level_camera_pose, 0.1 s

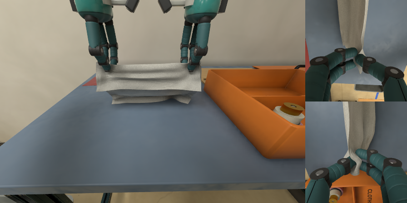R 94 71 282, 0 100 0, -2 0 100, 0, tips 0 -6 143, 12 7 145, -12 7 145. L -109 70 278, 0 100 0, 2 0 -100, 0, tips 0 7 143, 12 -6 144, -12 -6 144. Base. Head 0 32. Camera 199, 0 53 85, 100 0 0
R523518321500600500498500600000t500500500i500500500m500500500 L473518319500600500502500400000t500500500i500500500m500500500 B500500500 E500500

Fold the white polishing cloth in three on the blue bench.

R523520318500600500498500600000t500508496i500492497m500493497 L473520317500600500502500400000t500495498i500505498m500504498 E501500
